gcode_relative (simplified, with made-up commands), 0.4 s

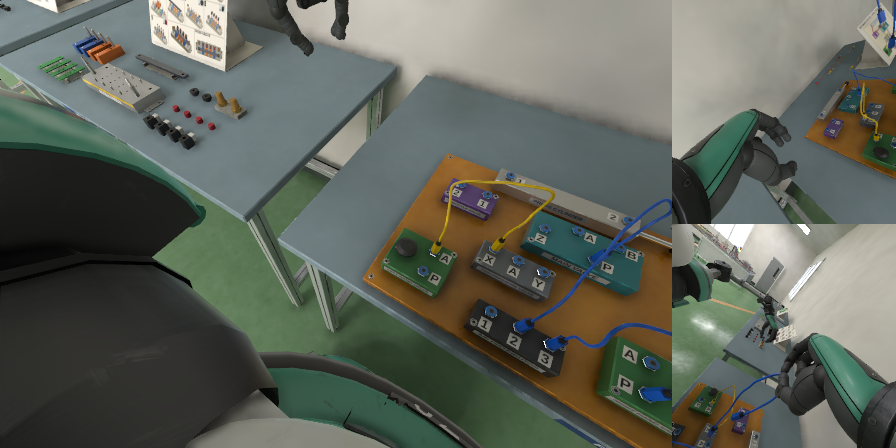R 417 -122 1326, 1 43 -90, 3 90 43, 0, tips 18 39 107, 19 52 108, 6 45 62, -10 43 56, -22 41 51. L 432 309 1134, 12 -28 -95, -82 52 -25, 31, tips 15 -24 124, 24 -70 126, 6 -70 126, -10 -40 66, -21 -39 60. Base. Head 35 52. Camera 102 42 1315, 42 35 -83, 57 -82 -6

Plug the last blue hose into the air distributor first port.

M100 (head) -1.7 0.1
